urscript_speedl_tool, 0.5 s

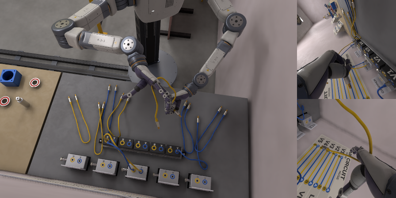R -20 731 278, -28 20 -94, 95 -5 -29, 96, tips 15 -35 107, 21 129 108, 4 129 109, -12 130 105, -30 123 86. L 91 1006 327, -22 24 -95, 97 -2 -23, 0, tips 35 -65 102, 21 -42 64, 5 -41 64, -10 -38 58, -22 -37 55. Base. Camera 1184, -1 92 38, 100 1 0

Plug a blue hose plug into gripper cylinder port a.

speedl(in_tool([-0.053, 0.026, -0.017, 0.05, -0.37, -0.11]), a=5) # right
rq_move(0) # right
set_thumb([0.000, 0.000, 0.000]) # right
set_index([0.000, 0.000, 0.000]) # right
set_middle([0.000, 0.000, 0.000]) # right
set_ring([0.000, 0.000, 0.000]) # right
set_little([0.000, 0.000, 0.000]) # right
speedl(in_tool([0.000, 0.000, 0.000, 0.00, 0.00, 0.00]), a=5) # left
rq_move(255) # left
set_thumb([0.000, 0.000, 0.000]) # left
set_index([0.000, 0.000, 0.000]) # left
set_middle([0.000, 0.000, 0.000]) # left
set_ring([0.000, 0.000, 0.000]) # left
set_little([-0.001, -0.002, 0.000]) # left
set_base([0.000, 0.000, 0.000])
